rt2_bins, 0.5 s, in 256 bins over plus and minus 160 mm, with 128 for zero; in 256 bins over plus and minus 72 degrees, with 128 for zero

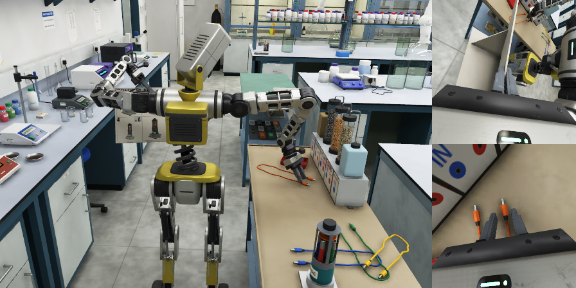R 101 -555 32, -33 -46 -82, -81 59 0, 31. L 414 259 378, -25 -70 -67, -86 -15 48, 3. Base. Camera -1538 -180 886, 92 3 -38, 5 -100 2

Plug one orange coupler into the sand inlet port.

0 123 122 115 128 128 128 255 128 128 128 128 128 128 255 128 128 128
